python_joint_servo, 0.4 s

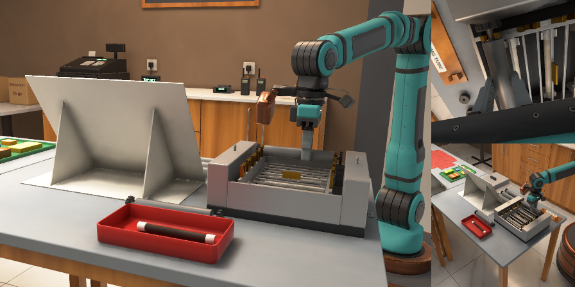R joints 0 1 102 0 76 61, 667 5 80, 0 0 -100, 87 49 0, 27. Camera 1440 533 296, -65 -73 -21, -75 67 3
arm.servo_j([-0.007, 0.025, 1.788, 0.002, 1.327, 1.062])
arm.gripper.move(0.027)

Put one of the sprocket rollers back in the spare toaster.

arm.servo_j([-0.007, 0.025, 1.795, 0.001, 1.317, 1.062])
arm.gripper.move(0.000)
